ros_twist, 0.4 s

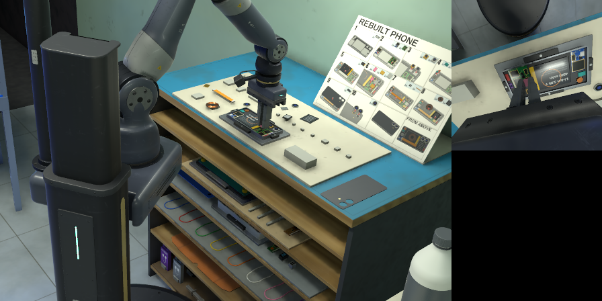R 353 -269 41, -1 0 -100, 58 82 -1, 9. Base. Camera -1205 -588 879, 83 23 -51, 29 -95 6

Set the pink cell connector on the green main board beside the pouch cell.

twist: {linear: {x: 0.006, y: 0.004, z: -0.007}, angular: {x: 0.00, y: 0.00, z: 0.00}}
gripper: {position: 0.004}
cmd_vel: {linear: {x: 0.000, y: 0.000}, angular: {z: 0.000}}
